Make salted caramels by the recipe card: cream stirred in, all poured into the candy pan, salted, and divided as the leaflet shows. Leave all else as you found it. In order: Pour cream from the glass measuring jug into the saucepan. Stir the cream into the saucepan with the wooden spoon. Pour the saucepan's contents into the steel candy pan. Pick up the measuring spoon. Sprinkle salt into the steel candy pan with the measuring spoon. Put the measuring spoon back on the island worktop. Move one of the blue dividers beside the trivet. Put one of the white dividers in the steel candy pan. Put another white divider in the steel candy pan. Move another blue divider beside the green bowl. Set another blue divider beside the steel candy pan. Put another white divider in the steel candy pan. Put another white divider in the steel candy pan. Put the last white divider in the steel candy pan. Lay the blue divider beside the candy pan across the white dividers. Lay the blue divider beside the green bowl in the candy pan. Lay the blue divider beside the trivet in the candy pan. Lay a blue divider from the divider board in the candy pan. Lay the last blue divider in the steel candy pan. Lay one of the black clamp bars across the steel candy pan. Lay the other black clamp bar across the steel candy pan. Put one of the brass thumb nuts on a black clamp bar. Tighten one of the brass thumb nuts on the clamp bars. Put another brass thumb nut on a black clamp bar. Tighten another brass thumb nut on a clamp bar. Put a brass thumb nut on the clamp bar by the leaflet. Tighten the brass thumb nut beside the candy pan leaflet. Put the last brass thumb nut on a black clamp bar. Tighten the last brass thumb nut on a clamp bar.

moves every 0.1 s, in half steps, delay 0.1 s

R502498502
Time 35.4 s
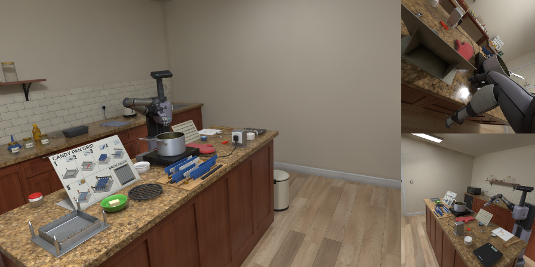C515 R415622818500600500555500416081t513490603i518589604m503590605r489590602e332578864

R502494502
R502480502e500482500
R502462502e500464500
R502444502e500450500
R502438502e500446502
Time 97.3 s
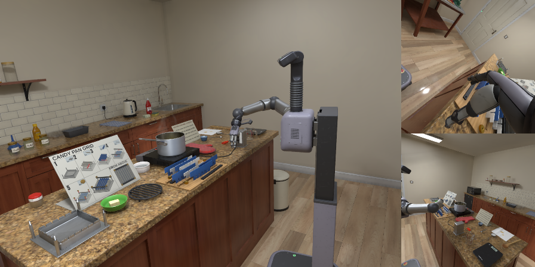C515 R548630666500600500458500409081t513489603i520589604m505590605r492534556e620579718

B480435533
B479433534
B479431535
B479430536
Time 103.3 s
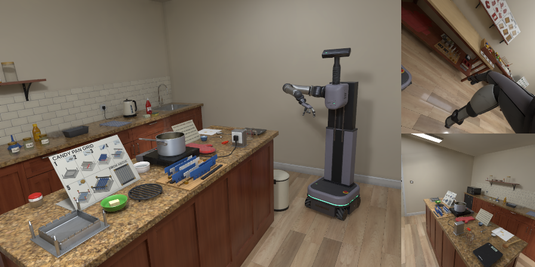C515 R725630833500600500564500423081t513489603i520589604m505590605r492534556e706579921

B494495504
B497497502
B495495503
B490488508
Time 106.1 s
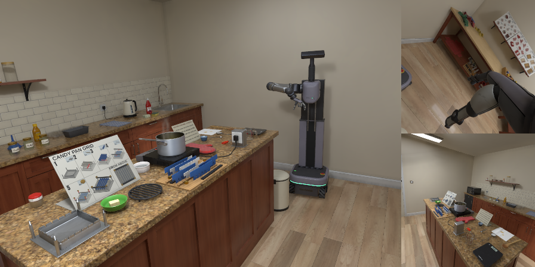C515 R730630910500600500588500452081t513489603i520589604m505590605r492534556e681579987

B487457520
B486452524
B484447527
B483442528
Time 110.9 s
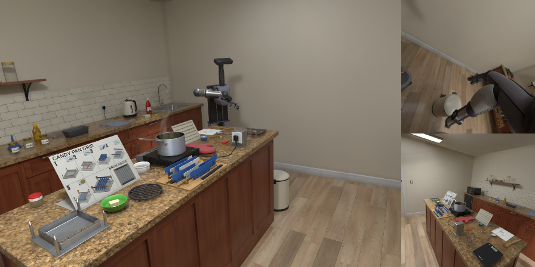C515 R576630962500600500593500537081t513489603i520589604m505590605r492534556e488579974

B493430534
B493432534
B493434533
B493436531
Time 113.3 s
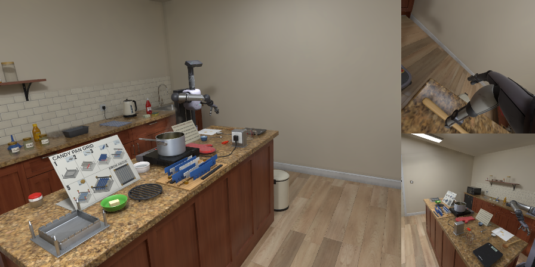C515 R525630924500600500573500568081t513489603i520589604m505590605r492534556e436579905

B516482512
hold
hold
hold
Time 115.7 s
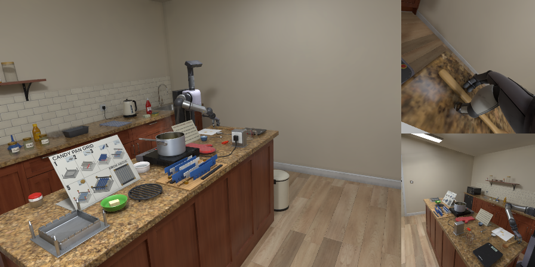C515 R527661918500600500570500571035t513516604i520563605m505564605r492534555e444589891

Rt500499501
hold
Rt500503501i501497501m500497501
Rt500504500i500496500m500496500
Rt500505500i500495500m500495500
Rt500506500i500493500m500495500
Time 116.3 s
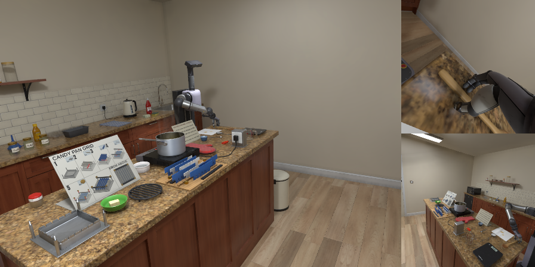C515 R527661918500600500570500571033t513516605i520563606m505561605r492534556e445589891

Rm500495500
Rt500506500i500494500m500495500
Rt500508499i500493499m500495500
Ri500493499m500495500
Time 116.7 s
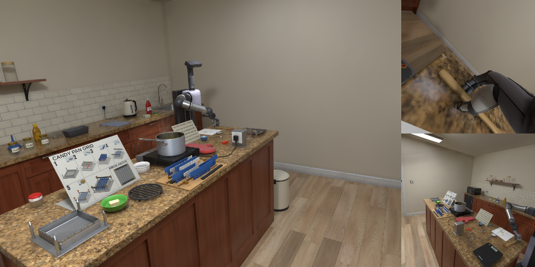C515 R527661918500600500570500571025t513518605i520556606m505555605r492534556e445589891

Rt500509499i500494500m500495500
Ri500496500m500495500
Rt500508499i500495500m500495500
Rt500509499i500494500m500495500
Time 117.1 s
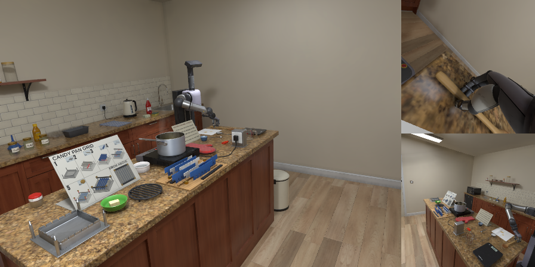C515 R527661918500600500570500571015t513521605i520548605m505549605r491534556e445589891

Rt500504499i500499500
Rt501515496i498496497m500496497r500500499
Rt502526491i497492495m500492494r500500497
Rt503534486i497488494m499489493
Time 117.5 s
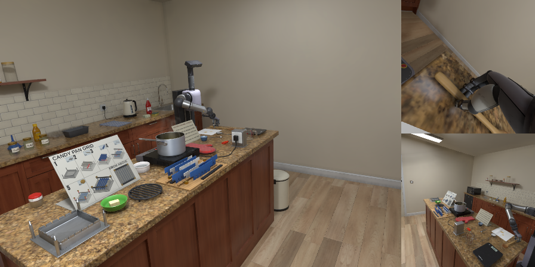C515 R527661918500600500570500571013t513521605i520546605m505546606r491534555e445589891

Rt503532487
Rt504530488i498487495m499488494r500500498
R502500502r500500498
R502486502i497487494r500500498
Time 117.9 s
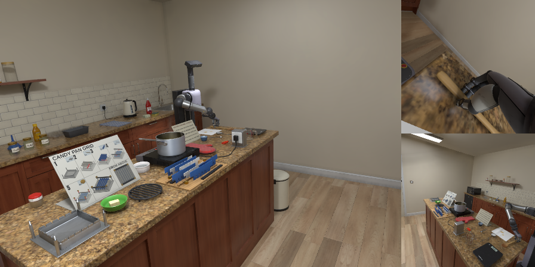C515 R527661918500600500570500571010t512523605i520546605m503546604r492534552e445589891

R502468502
R502440502t503530488r500500498
R502422502
R512412499506508497500t501529488i499485493r500501498
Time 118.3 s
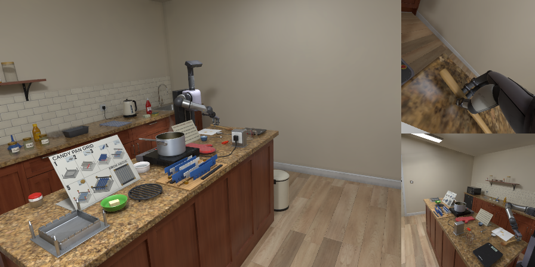C515 R527656918500600500570500571010t513524605i518547605m501545605r492534550e443587891

R527412495513518493500
R548418487524532486500e492494501
R565422479530542481500i494488495m503488493r500501499e496504500
R572424469537550478500
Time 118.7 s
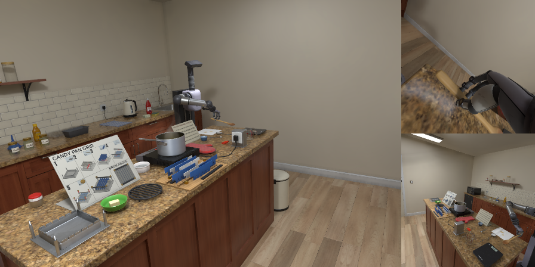C515 R531640917504600507577492563010t512523605i524544604m501546605r492535548e441583892

R572422461539552478500
R569420453539552476500
R566418447537552476500
R561416440537552476500
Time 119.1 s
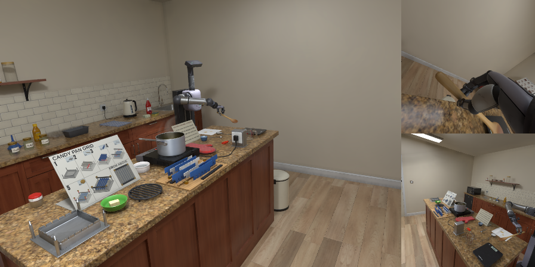C515 R545626911523594526590470532010t511523605i520545605m508547605r491536547e442584892

R555414435535550476500t505530487m496488493r500501499
R548416431535550476500
R542416426535548476500
R535416421535548476500t505529488i497486493m503488493
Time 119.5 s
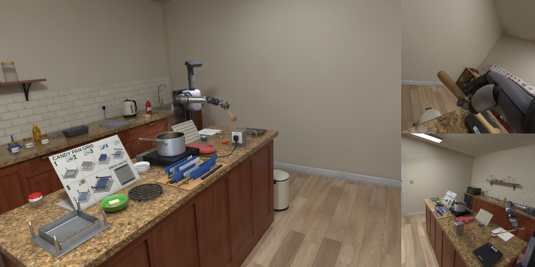C515 R556611900545582535588453495010t511524605i520546605m502546605r491537547e442582892

R529416419535548476500
R523418416535548476500
R517420415535546476500m497489494
R507422412533546475500
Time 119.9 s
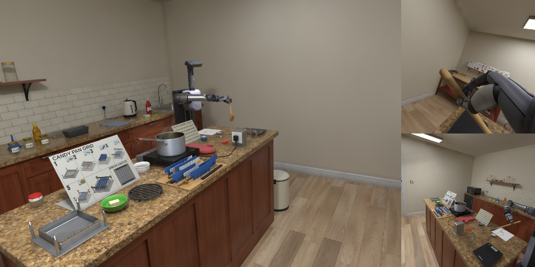C515 R562596884567566535574447458010t513524605i518546605m508546604r491537546e443578892

R502422410533546475500
R494424409535546476500
R488426408535546474500
R480430407535546474500
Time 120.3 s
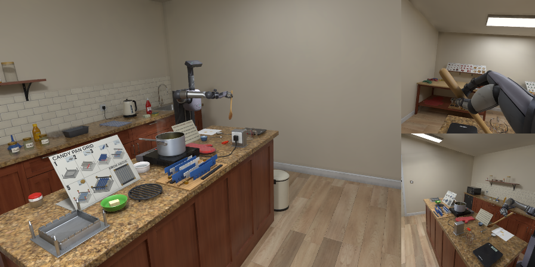C515 R564581867584547526550450429010t513524605i518547605m508546604r491537546e444571894

R473432409535546474500
R465436410537546474500
R459438409537546472500
R451442410539546470500
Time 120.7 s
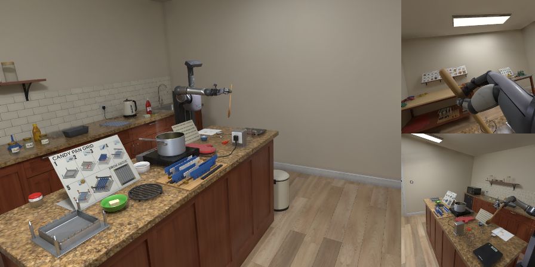C515 R560569850596528509519463409010t513524605i518547605m508546604r491537546e446561898

R447446414539546470500
R440452417541546470500
R442458425539542472500e524450535
R459470451526530481500
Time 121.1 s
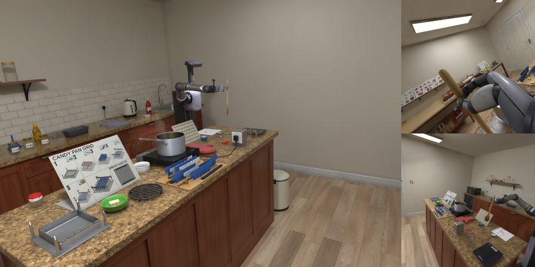C515 R550558832598510486487487402010t513524605i518546605m508546604r491537546e448553902

R480484480
hold
R500500502
Rt502529488m497488494
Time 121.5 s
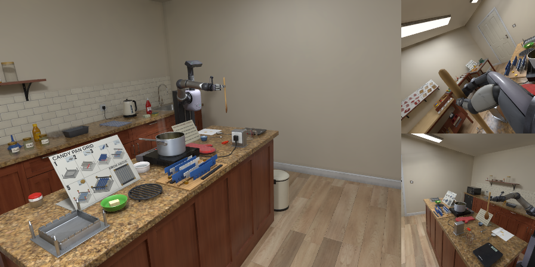C515 R545554825596504474474500404010t513524605i518546605m508546604r491537546e451549905

hold
hold
R501498506t502529488i499486494m496487493
R501498506
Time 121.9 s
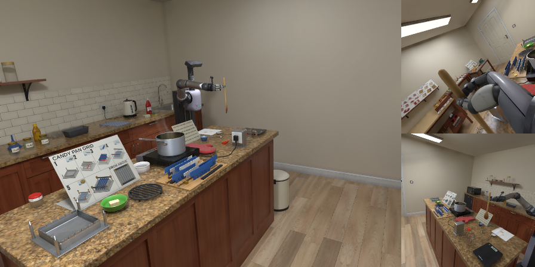C515 R545555825596504473473500404010t513524605i518546605m508546605r491537546e451549905

hold
Ri497489495m496486492
hold
hold
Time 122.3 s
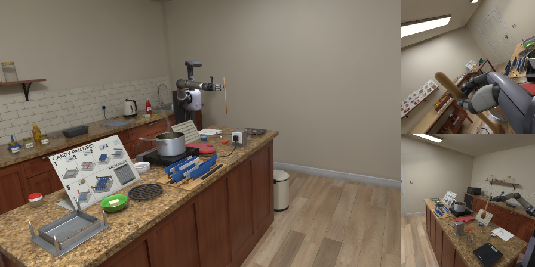C515 R545555825596504474474500404010t511524604i522545605m508547605r491537546e451549905

B500498500
Rt505529488i496490496m498486493 B502493499
B504485497
Rt506529488m497485492 B507477495
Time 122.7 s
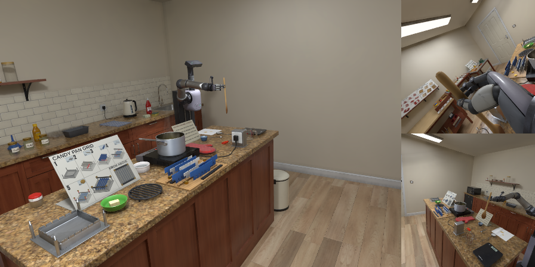C515 R544554825596504473473499404010t511524604i522546605m507547605r491537546e450549904

Ri496489495m496484490 B509469494
B510462493
Ri496488494m498486492 B512456491
Ri497486494m500489495 B514450490
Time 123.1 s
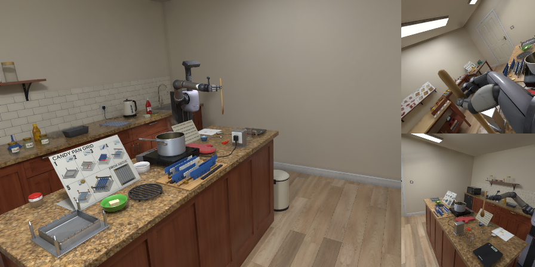C515 R535555812596504472472500404010t513524605i520547606m504546604r491537546e442549893

B515444489
R500500500 B516440489
B517437488
Ri495488494m500488493 B518434487
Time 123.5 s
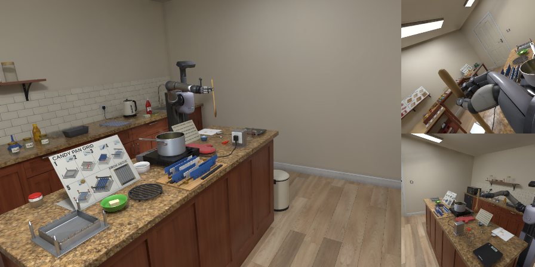C515 R516555788595504469469500405010t514524605i522547605m504547605r491537546e426549873

B518432487
B518432487
Rt503528488i498484493m500489494 B518432486
B518433486
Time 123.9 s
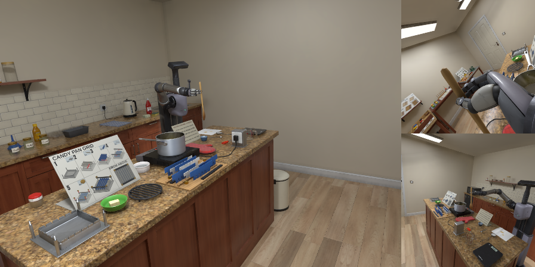C515 R492555760594504465465500406010t514525605i518548605m504546605r491537546e406549848

B518435487
Rt502529488i494490496 B517439488
B515443489
B514447490
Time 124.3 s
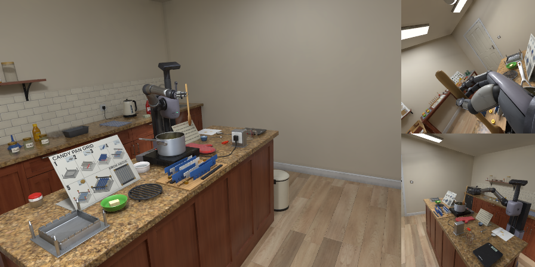C515 R467555734592504461461500408010t513524605i523545605m504547605r491537546e385548826

Ri496487494 B513452491
B511459492
B509466493
B508473495
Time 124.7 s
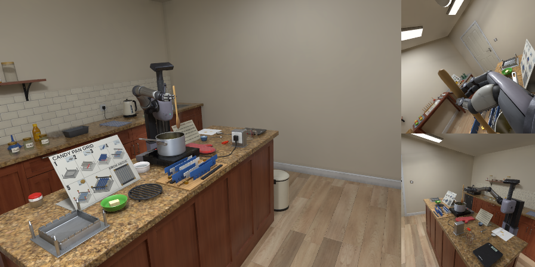C515 R449555715591504459459500409010t513524605i521547605m504547605r491537546e369548809

B506481497
B503489498
hold
R501496508500500500500
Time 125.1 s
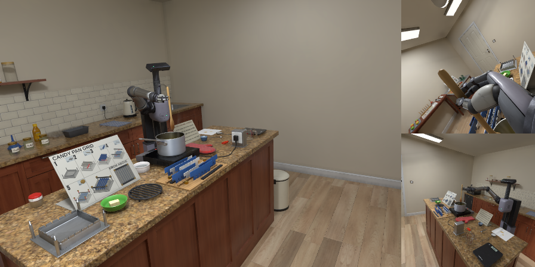C515 R441555707591504458458500409010t513524605i521547605m504547605r491537546e362548802

R501496506
Rt502528488i496486493
hold
hold
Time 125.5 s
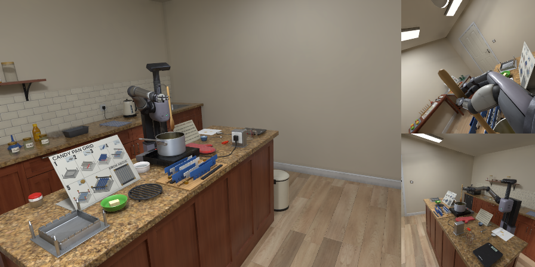C515 R441554708591504458458500409010t513524605i520547605m504547605r491537546e362548802

Ri498484493
hold
Ri500482492
Rt501527489i502481491
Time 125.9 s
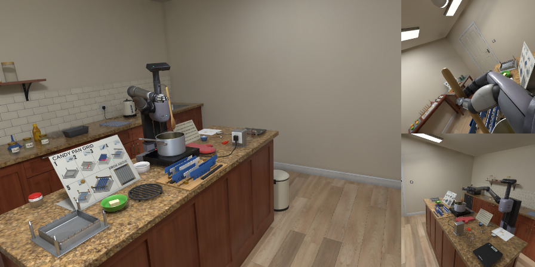C515 R441555708591504458458500409010t513525604i513548605m504546605r491537546e362548802

hold
Ri498485493
R502500504t502529488i497489495
R500510502t504530488i495492497
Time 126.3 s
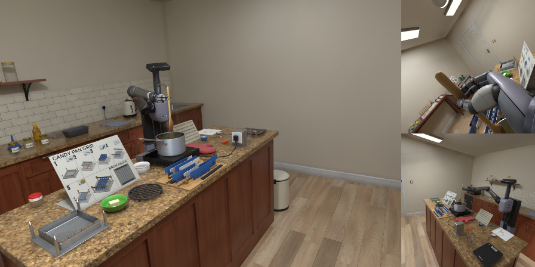C515 R441555707591504458458500409010t511523605i523544604m504547605r491537546e362548802

R500518500
R498520498t507529488i495490495m500487493
R500514498i497486494
hold
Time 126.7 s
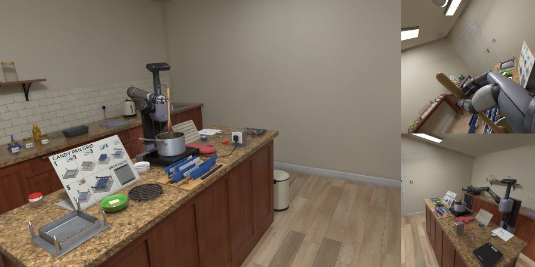C515 R441557707591504458458500409010t510525604i520547605m503548605r491537546e361550801

Ri496485493m503489494
Ri494487494
hold
Rt504528489i497484493m501488494
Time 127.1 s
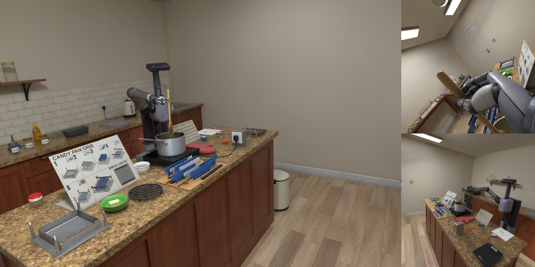C515 R441559707591504458458500409010t511525604i520547605m503547605r491537546e361551801

hold
hold
Ri495486493m500487493
hold
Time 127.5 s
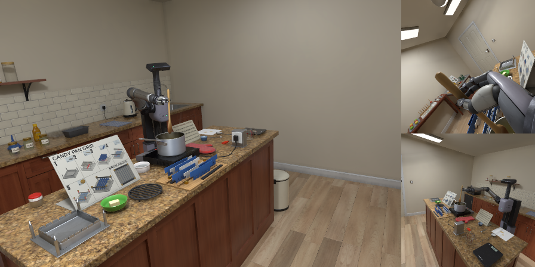C515 R441559707591504458458500409010t511524605i522546605m504548605r491537546e361551801

Rt506528488
R500496504
hold
hold
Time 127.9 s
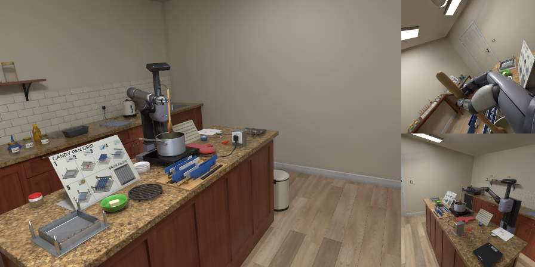C515 R441558707591504458458500409010t511524604i520547605m505547605r491537546e361551801

hold
R499530494504500498500
R498562486508500499500
R504586484
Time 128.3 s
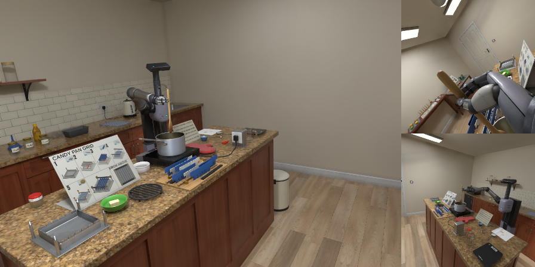C515 R441559707591504458458501409010t512525604i520547605m505547605r491537546e361551800

R513588487t505527489i497484493m499487493
R523588490
R527582491
R533566489i497483492m502489494
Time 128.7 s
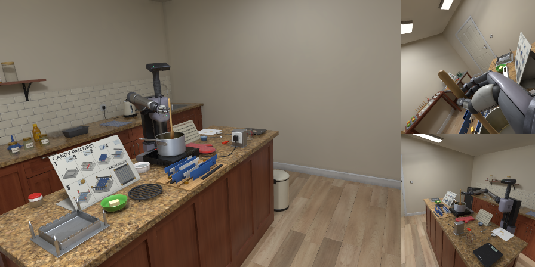C515 R442575703591506458458504409010t512525604i520547606m502547605r491537546e361560795

R540550486
R544534485
R546526483t501527489i502481491
R546520483
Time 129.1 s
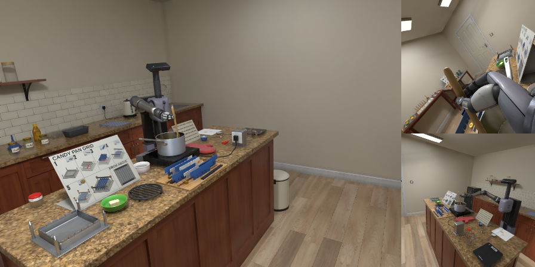C515 R449586700591506458458503409009t515525605i513547605m503545604r491537546e368568791

R537518490t499527489m501491496
R502512520t499528488i497485493m501490495
R462504554t501529488i496488494
R419496558i495490495m499488493
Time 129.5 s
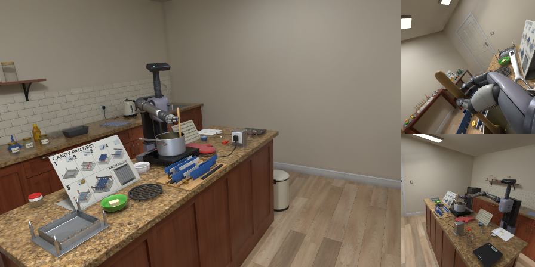C515 R455590698591506458458504409010t512523605i523544605m505547605r491537546e375571790

R399494540t505529488i494492496m498486492
R393496505500498500500i495490495
R402500474
R438500437t506528488i496487494
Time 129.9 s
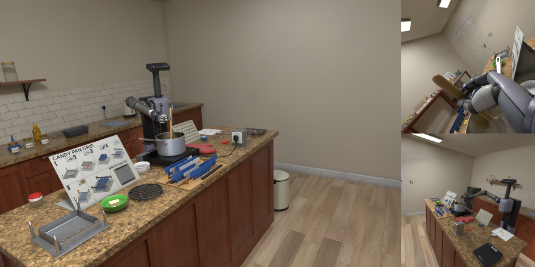C515 R439590705591505458458504410010t511524604i520545605m507548605r491537546e357568792

R483498416
R545498438
R588498483t505528489i499484493
R604496539
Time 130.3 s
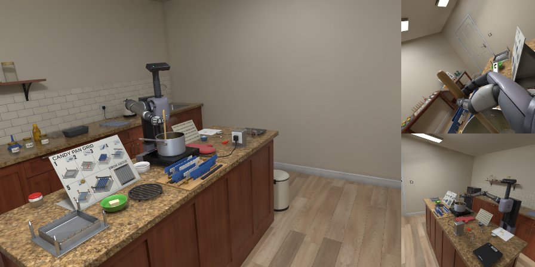C515 R433590693591506459458504409010t513524604i516546605m506546604r491537546e360573790

R590496580
R549496610t504530488i494491496
R505498619
R458498610
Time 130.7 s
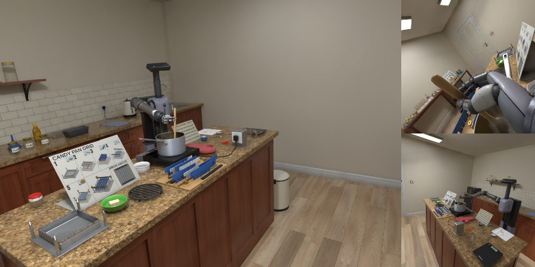C515 R449590703591506459458504409010t511523605i523543604m507547605r491537546e367568791

R422498590t506530487i496488494
R396498553
R386498516
R395498467
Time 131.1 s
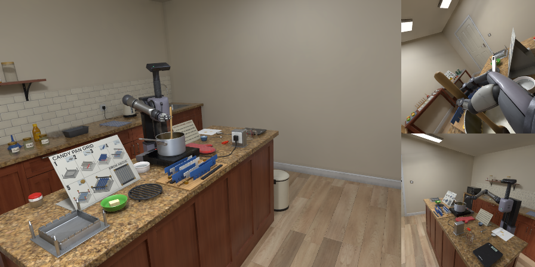C515 R437590719591506458458504409010t512524605i521545605m507547605r491537546e349564796

R415498427
R457498395t506529488
R500498383
R548498392
